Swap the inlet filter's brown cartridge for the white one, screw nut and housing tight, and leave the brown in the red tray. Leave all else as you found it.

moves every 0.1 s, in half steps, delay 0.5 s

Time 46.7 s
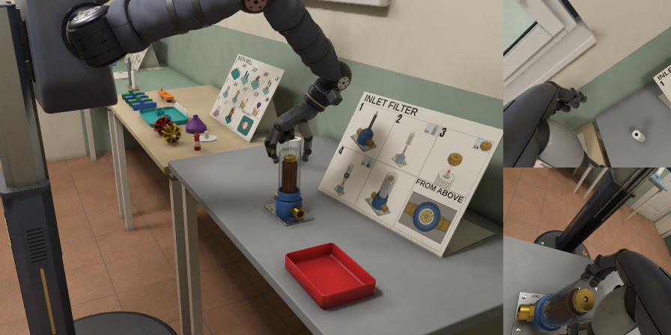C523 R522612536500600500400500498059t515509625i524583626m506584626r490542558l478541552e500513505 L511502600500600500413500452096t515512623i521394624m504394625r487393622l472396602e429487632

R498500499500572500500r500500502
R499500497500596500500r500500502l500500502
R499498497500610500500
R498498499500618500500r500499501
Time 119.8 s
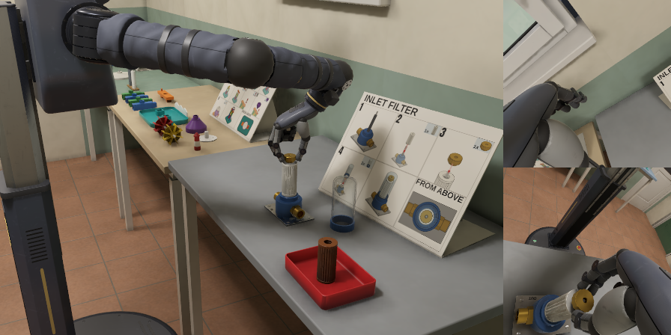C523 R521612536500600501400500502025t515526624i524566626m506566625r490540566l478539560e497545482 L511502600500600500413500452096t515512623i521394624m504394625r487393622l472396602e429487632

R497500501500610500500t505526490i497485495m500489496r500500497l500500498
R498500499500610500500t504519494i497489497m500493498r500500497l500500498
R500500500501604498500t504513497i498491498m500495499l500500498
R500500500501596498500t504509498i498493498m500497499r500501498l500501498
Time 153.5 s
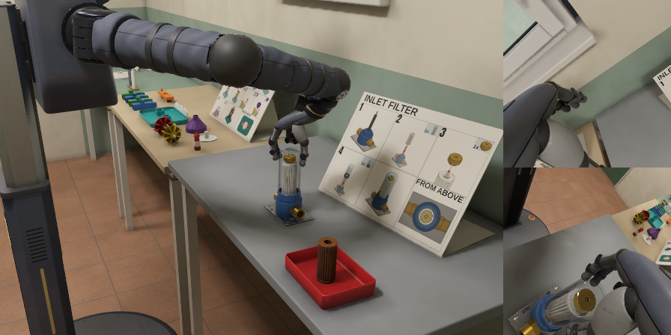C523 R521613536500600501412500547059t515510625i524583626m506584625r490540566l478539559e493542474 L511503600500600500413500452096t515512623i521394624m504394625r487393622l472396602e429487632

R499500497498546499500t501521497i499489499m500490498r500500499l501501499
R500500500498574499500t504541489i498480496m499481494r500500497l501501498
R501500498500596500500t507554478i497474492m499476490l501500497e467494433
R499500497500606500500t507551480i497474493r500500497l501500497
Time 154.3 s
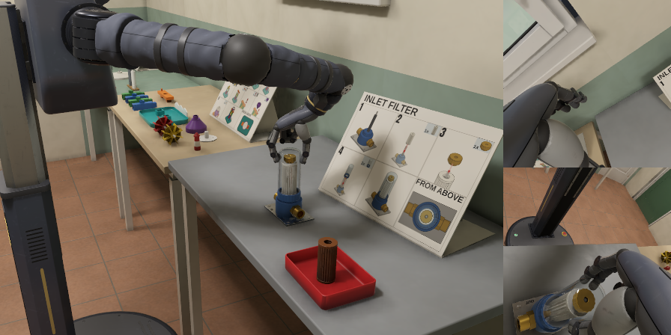C523 R521613536500600500412500548047t514515624i524577625m506577625r490540564l479539557e493542474 L511502600500600500412500452096t515512623i521394624m504394625r487393622l472396602e429487632

R497502498501590498500t504520496i499489498m500489497l500501498
R498502499500578500500t504515498i499491499m500492498r500501497l500501498
R497500498502568501500t503511499i499493499m500493499
R497500498502564501500t503513499i499492499l500501499
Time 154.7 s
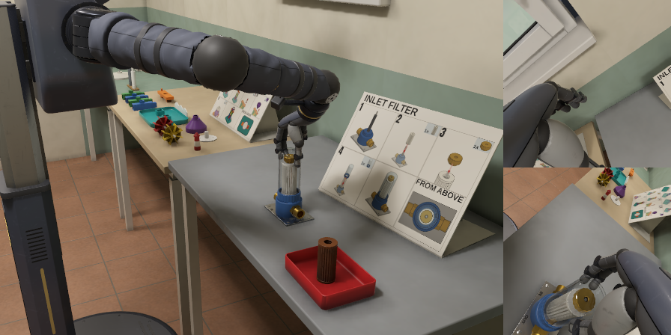C523 R522613536500600499474501596047t514515625i524578625m506577625r490540560l479539554e482541458 L511502600500600500413500452096t515512623i521394624m504394625r487393622l472396602e429487632

R496502499500562500500t504521496i499488498m500489497r499502499
R496502499498564499500t504531493i498482497m499484495r499502500
R496500499500564500500t505539489i498478496m499480494
R496500499500566500500t505540488i497477495m499479493r500501500
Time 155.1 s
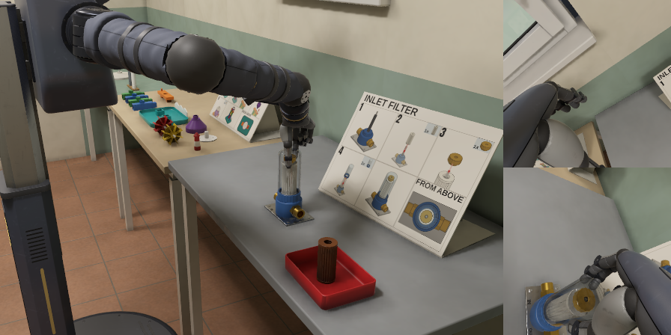C523 R522613536500600500531501595049t515514624i524578625m506577625r491541557l479540552e474540450 L511502600500600500413500452096t515512623i521394624m504394625r487393622l472396602e429487632

R494500501500576500500l500501500
R496500502500588500500t505537489i498479495m500481494r500500499e532520531
R497500501500598500500t506549481i498471492m500474491
R497500501498606499500t506552478i498470491m500473490
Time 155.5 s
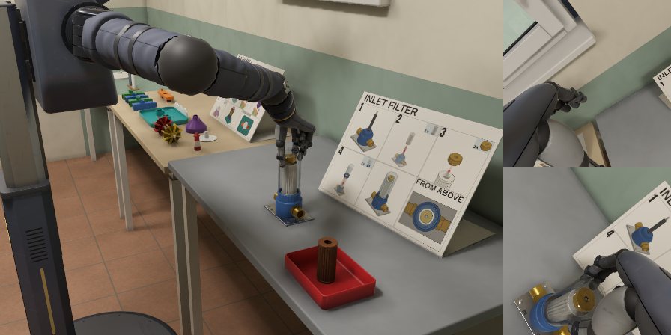C523 R522613536499600500570500572048t515515624i524578626m506577625r490543557l478541551e473540449 L511503600500600500413500452096t515512623i521394624m504394625r487393622l472396602e429487632

R498500503498610499500i497469491
R498500503498612499500t506553477
R498500503498604499500
R499500502498590499500
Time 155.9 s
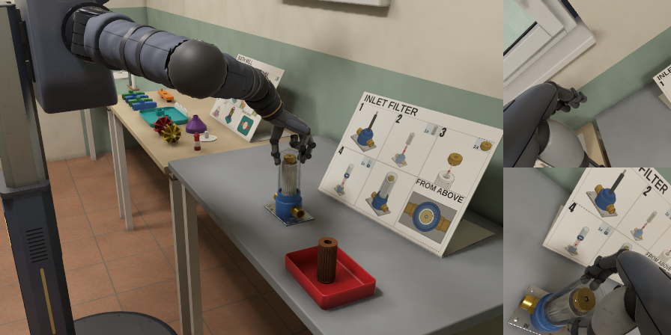C523 R522613535499600501598501518047t516515624i524578626m505577625r490543556l478542551e479543454 L511502600500600500413500452096t515512623i521394624m504394625r487393622l472396602e429487632

R499500502500574500500t507552478
R499500502500562500500t509550479i496471492e520512546
R497500501498550499500t511548481i496473493m500474491e518496538
R497500501498542499500t512546483i496475493m499475491e516486530
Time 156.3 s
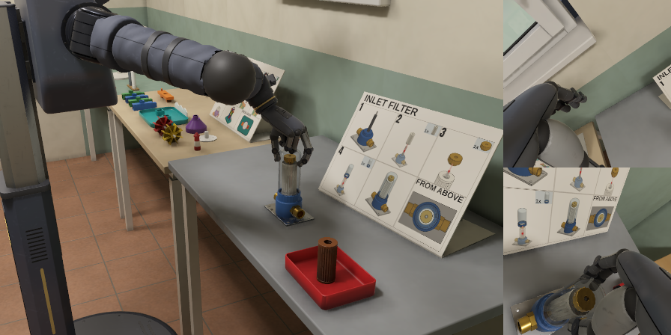C523 R521613535500600500582500443047t515515625i525578625m505577625r490543556l478542551e491550471 L511502600500600500413500452096t515512623i521394624m504394625r487393622l472396602e429487632

R497500501499534502500t512544485i496476494m499476492e514484523
R497500501499528502500t516543486i495477494m498476492e511482517
R496500499500520500500t519541487i495478495m498476492
Rt522540487i495479495
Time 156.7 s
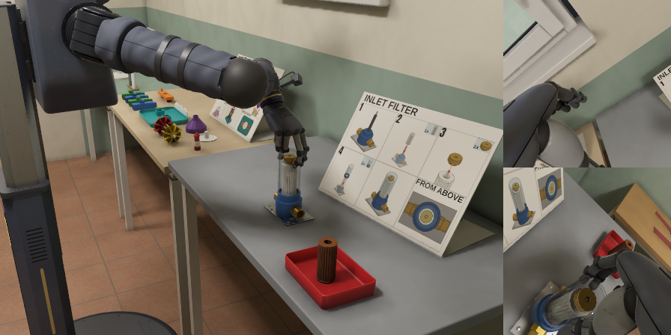C523 R522613536501600500549500413047t511515624i525577626m507577625r490543556l478542551e495553481 L511502600500600500413500452096t515512623i521394624m504394625r487393622l472396602e429487632

Rt524539488i495480495m497477492
Rt525538488i495481495
Rt523537489i496481495m497478493
R494498498t513518498i497491499m498489498
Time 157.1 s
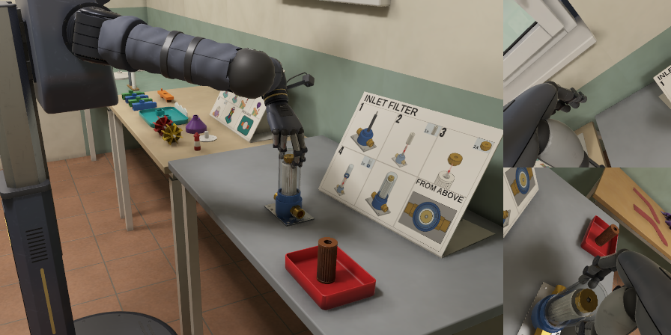C523 R522613536501600500532499405046t504516623i526575625m509579626r490543556l478542551e497550484 L511503600500600500413500452096t515512623i521394624m504394625r487393622l472396602e429487632

Rt499500500i499500500m500500501e502492501
R496496499t499499500i500502500m500502500e504486505
R496494502502506501500t499498500i500503500m500503500e504486505
R497482501502498501500t500497499i500503499m500504499e503476499
R500460500500486500500t504492500i499507500m500507500r500499502l500499502e501462491
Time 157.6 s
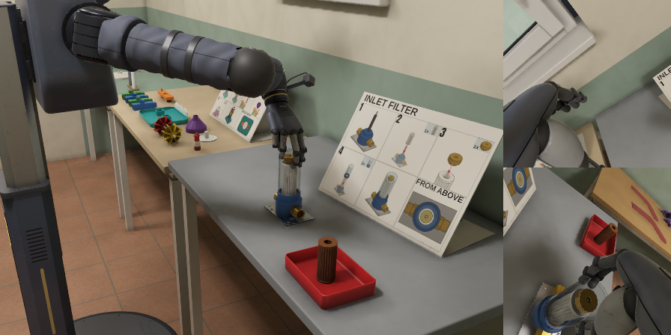C523 R522613536501600500533499405046t505515623i526575625m509579626r490543556l478542551e497550484 L511503600500600500413500452096t515512623i521394624m504394625r487393622l472396602e429487632

R493432503500470500500t507490500i498512499m499510499r500497504l500499503e498438484 Le500500500
R483410503500454500500t508494501i498508500m498506500r500498506l501498505e490416475
R458410509500442500500t506498501i499502500m498501500r500499503l501499503e485420469
R428430515500436500500t504501501m499498500r500500502l500500502e483438472
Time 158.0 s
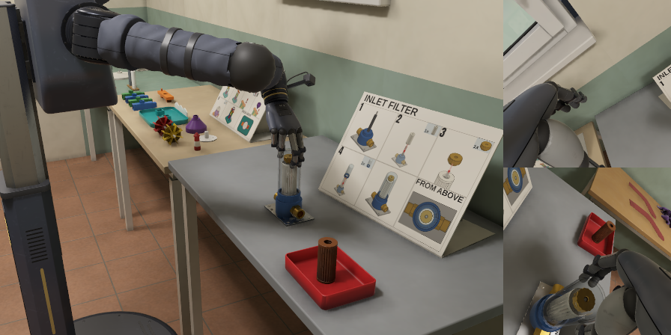C523 R521612536500600500531500405053t504513623i526580626m509582626r490543556l478542551e498546484 L511502600500600500413500452096t515512623i521394624m504394625r487393622l472396602e429487632

R408454521499438502500r500500502l500500502e488458482
R402472522499444502500e493476496
R418484520499458502500t501501500r500500502e500480507
R441488517500472500500r500500502l500500501e503474514
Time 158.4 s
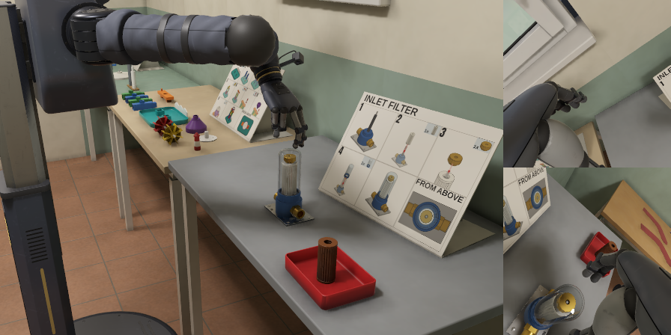C523 R517595537500600501559500419070t512504624i524589625m507590626r490540561l478540556e496531479 L511502600500600500412500452096t515512623i521394624m504394625r487393622l472396602e429487632

R466494509500486500500r500500502l500500501e502478511
R486498503r500500502
Ri499500500
Rl501499501
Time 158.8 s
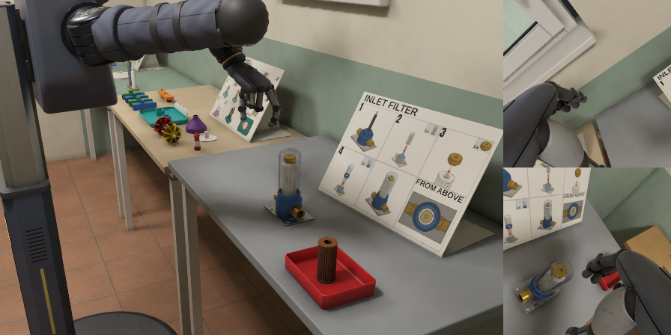C523 R498588541500600500586500449067t514505625i524588625m507588625r490540563l478540558e495524478 L511502600500600500413500452096t515512623i521394624m504394625r487393622l472396602e429487632

hold
hold
hold
hold
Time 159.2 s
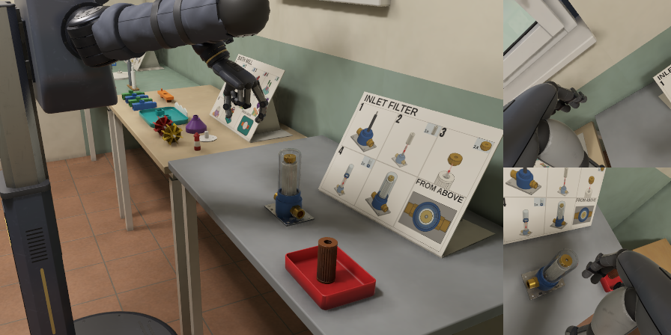C523 R494587542501600500589499455067t515506624i524588625m507588625r490540566l478540558e495521479 L511502600500600500413500452096t515512623i521394624m504394625r487393622l472396602e429487632

hold
hold
hold
hold
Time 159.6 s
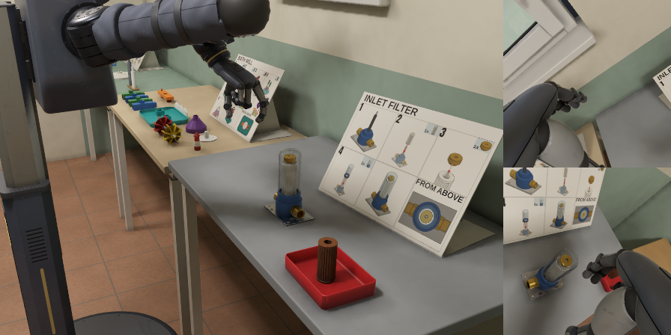C523 R494587542500600500589500454067t515506624i523588625m507588625r490540566l479539559e495521479 L511502600500600500413500452096t515512623i521394624m504394625r487393622l472396602e429487632

hold
hold
hold
hold
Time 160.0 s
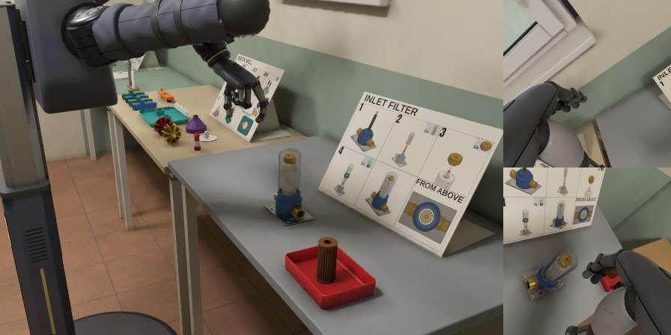C523 R494587542500600500589500454067t515506624i523588625m507588625r490540566l479539559e495521479 L511502600500600500413500452096t515512623i521394624m504394625r487393622l472396602e429487632

done
